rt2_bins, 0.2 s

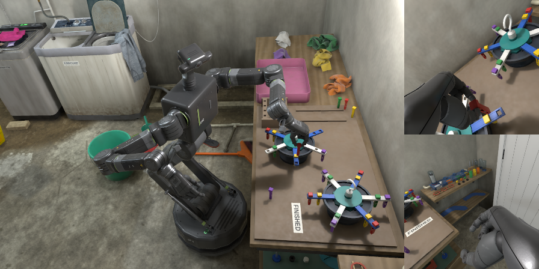R 302 -439 269, 44 48 -76, 75 -66 1, 23, tips 14 20 124, 15 74 125, 7 43 74, -10 41 66, -21 40 60. L 567 18 231, 0 1 -100, -92 -38 -1, 6, tips 15 -33 124, 16 -62 126, 6 -45 62, -10 -42 56, -22 -41 51. Base. Camera 862 -1132 1352, -44 61 -66, 86 50 -12

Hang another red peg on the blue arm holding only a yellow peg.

0 128 128 128 128 128 128 192 128 128 128 128 128 128 128 128 128 128 128 128 128 128 128 128 120 116 128 127 129 255 128 128 128 128 128 128 128 128 128 128 128 128 128 128 128 128 128 128
